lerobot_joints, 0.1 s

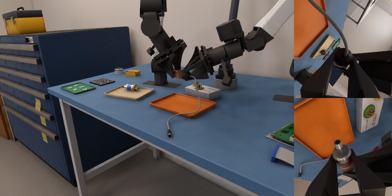R joints 30 6 101 68 58 -36, 272 -99 120, -20 49 -85, -88 28 37, 31. L joints 61 -9 149 -30 86 -70, 287 -44 120, 40 -85 -34, 46 -13 88, 31. Camera 975 303 308, -75 -57 -33, -58 81 -7
{"right_j1.pos": 30.1, "right_j2.pos": 6.0, "right_j3.pos": 100.6, "right_j4.pos": 68.4, "right_j5.pos": 58.1, "right_j6.pos": -36.1, "right_grip.pos": 41, "left_j1.pos": 60.8, "left_j2.pos": -8.7, "left_j3.pos": 148.6, "left_j4.pos": -30.1, "left_j5.pos": 86.3, "left_j6.pos": -70.3, "left_grip.pos": 41}

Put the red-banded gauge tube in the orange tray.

{"right_j1.pos": 30.1, "right_j2.pos": 5.9, "right_j3.pos": 100.6, "right_j4.pos": 68.4, "right_j5.pos": 58.1, "right_j6.pos": -36.3, "right_grip.pos": 28, "left_j1.pos": 61.0, "left_j2.pos": -8.9, "left_j3.pos": 148.6, "left_j4.pos": -30.0, "left_j5.pos": 86.7, "left_j6.pos": -70.3, "left_grip.pos": 28}
